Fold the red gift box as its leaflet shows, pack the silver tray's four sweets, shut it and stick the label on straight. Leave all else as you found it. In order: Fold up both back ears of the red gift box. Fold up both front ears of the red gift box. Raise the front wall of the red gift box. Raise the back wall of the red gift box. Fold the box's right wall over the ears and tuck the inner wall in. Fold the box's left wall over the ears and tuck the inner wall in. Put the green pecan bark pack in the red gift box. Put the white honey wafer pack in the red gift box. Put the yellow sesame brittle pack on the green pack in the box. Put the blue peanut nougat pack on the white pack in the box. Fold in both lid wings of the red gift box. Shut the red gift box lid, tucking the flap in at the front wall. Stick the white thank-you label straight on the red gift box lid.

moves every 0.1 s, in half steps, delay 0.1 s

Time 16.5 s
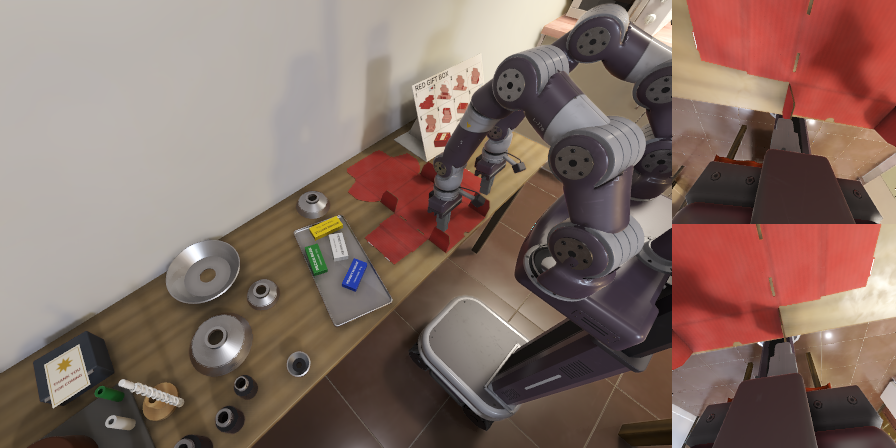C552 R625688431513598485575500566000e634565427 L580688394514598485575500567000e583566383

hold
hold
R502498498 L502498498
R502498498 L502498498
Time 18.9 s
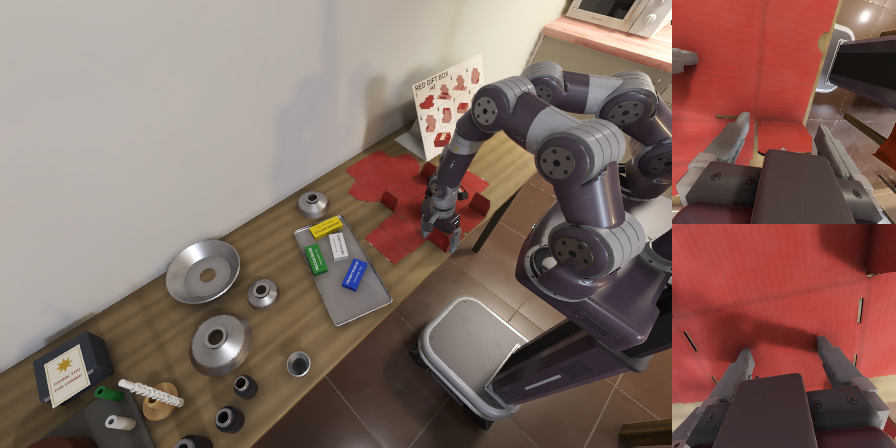C552 R588710434500600500575500566091e616591421 L582707393514598484564479426094e581583389

hold
hold
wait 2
L496500504
hold
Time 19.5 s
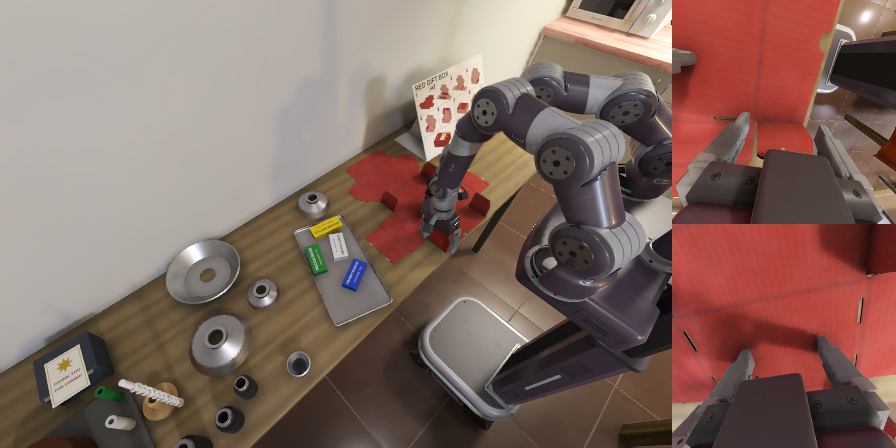C552 R588710434500600500575500566091e616591421 L582707393514598485564479426094e581583389

hold
hold
L486500516
L476498528500498502500
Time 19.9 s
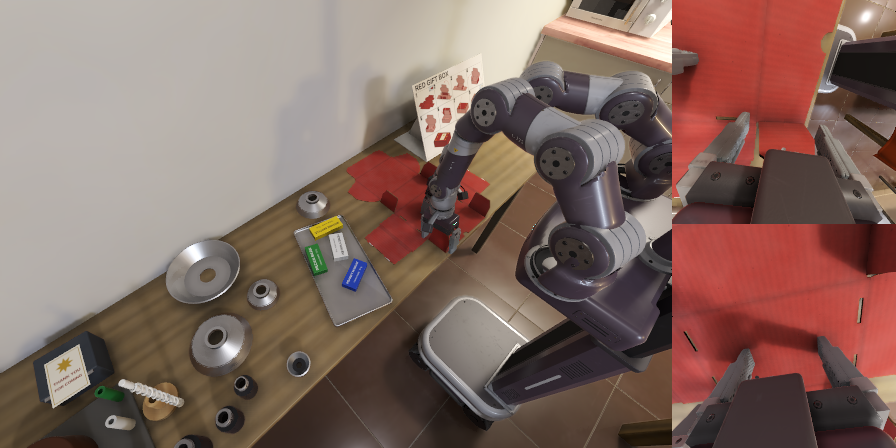C552 R588710434500600500575500566091e616591421 L582707393514598485564479426093e580583390

L478490528
L482482522502500504500
L484476520506500506500
L482470520508500506500
